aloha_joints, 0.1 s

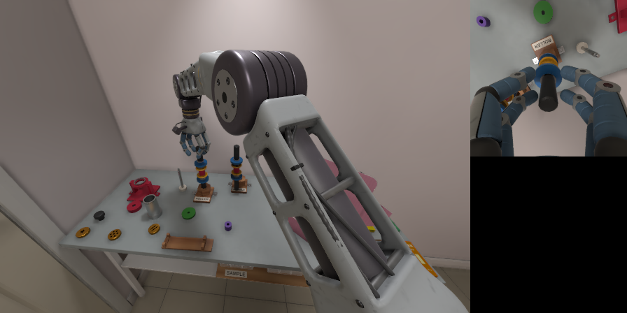R joints -35 45 56 0 79 -33, 872 410 1030, 0 0 -100, 37 93 0, 31, tips 18 -23 146, 18 23 147, -18 24 147, -18 -23 147. Torso joints 366. Base. Camera 317 198 1360, 85 8 -52, 9 -100 0
[-0.618, 0.790, 0.979, 0.004, 1.373, -0.570, 0.25, 0.018, -0.023, 0.146, 0.018, 0.023, 0.147, -0.018, 0.024, 0.147, -0.018, -0.023, 0.147, 0.366, 0.000, 0.000, 0.000]

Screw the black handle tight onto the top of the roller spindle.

[-0.608, 0.779, 0.999, 0.005, 1.375, -1.098, 0.25, 0.018, -0.024, 0.147, 0.018, 0.024, 0.147, -0.018, 0.024, 0.146, -0.018, -0.023, 0.147, 0.366, 0.000, 0.000, 0.000]
